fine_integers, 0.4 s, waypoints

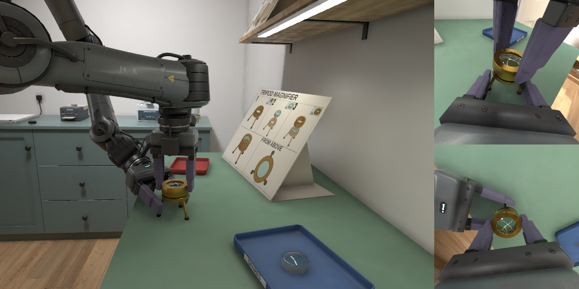R 354 -102 73, 0 0 -100, 89 -45 0, 59. L 348 -91 28, 43 -83 -37, -89 -46 0, 65. Base. Camera 218 -729 317, 34 91 -23, 94 -34 2
35391,-10203,7316,26763,16392,-1,5903,34765,-9122,2803,18831,-11452,12802,6533,0,0,0

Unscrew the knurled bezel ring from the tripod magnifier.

35358,-10169,7273,26326,17136,-38,7403,34709,-9045,2482,18937,-11386,12737,5400,5,56,1
